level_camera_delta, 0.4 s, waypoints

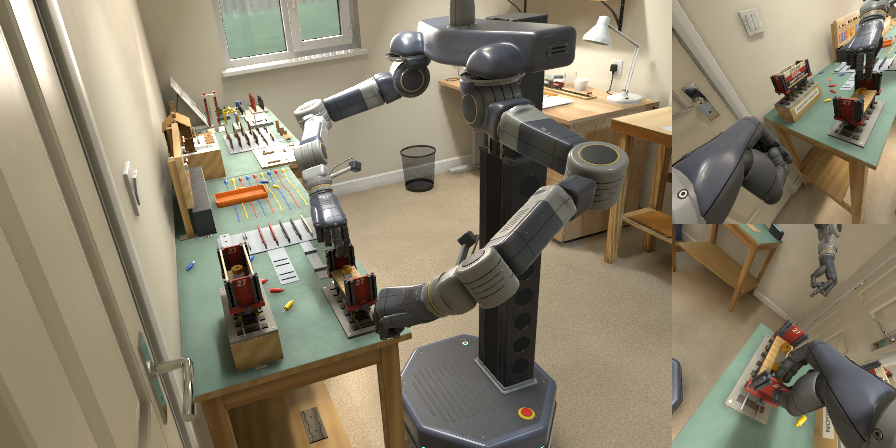R -59 596 1100, 1 100 -3, 27 -3 -96, 16, tips 15 31 124, 23 62 126, 7 62 125, -10 41 63, -22 39 57. L 41 574 751, -13 92 37, 95 23 -23, 0, tips 21 -44 81, 17 -48 125, 6 -44 74, -10 -40 66, -22 -39 60. Base. Camera 719, -5 43 90, 99 11 0

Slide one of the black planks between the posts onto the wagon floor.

R496458508500504500501t500500500i500500500m500501500r500499503l501500502 L500500500t500500500i500500500m500500500r501500500l500500500 B500500500
